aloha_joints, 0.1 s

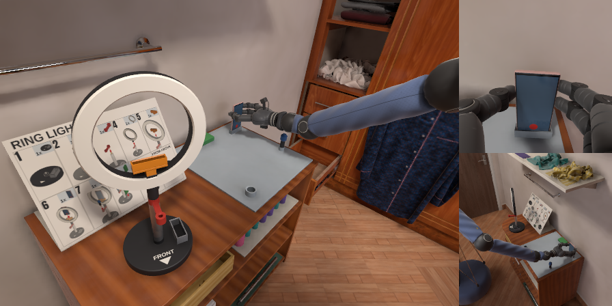R joints 38 40 -69 45 24 14 162, 1049 -543 114, 97 16 -18, 17 -99 0, 60, tips 0 -41 176, 15 42 178, -15 42 178. Torso joints 902. Base. Camera 253 205 617, 62 -55 -56, -63 -77 7
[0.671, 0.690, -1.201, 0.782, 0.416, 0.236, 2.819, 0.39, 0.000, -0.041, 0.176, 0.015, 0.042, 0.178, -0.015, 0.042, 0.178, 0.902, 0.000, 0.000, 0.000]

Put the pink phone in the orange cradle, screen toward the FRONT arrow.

[0.653, 0.715, -1.137, 0.845, 0.368, 0.220, 2.769, 0.30, 0.000, -0.016, 0.170, 0.015, 0.021, 0.174, -0.015, 0.022, 0.174, 0.903, 0.000, 0.000, 0.000]
